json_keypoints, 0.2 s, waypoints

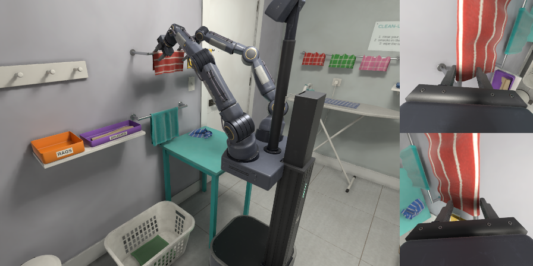R 705 -64 675, 82 -2 -57, 57 -1 82, 64. L 711 128 681, 82 -2 -57, -57 1 -82, 47. Base. Camera -431 1030 796, 61 -69 -40, -75 -67 1
{"right": {"points": [607.0, -62.2, 743.5, 681.2, -63.8, 640.3, 729.4, -64.8, 709.3]}, "left": {"points": [613.0, 130.7, 749.9, 692.1, 128.6, 653.7, 730.6, 127.8, 708.8]}, "base": [0.0, 0.0, 0.000]}

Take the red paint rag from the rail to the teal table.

{"right": {"points": [611.9, -62.3, 748.9, 686.7, -63.8, 646.6, 733.6, -64.9, 713.5]}, "left": {"points": [615.6, 130.6, 754.2, 695.5, 128.5, 659.2, 732.3, 127.6, 711.7]}, "base": [0.0, 0.1, 0.000]}
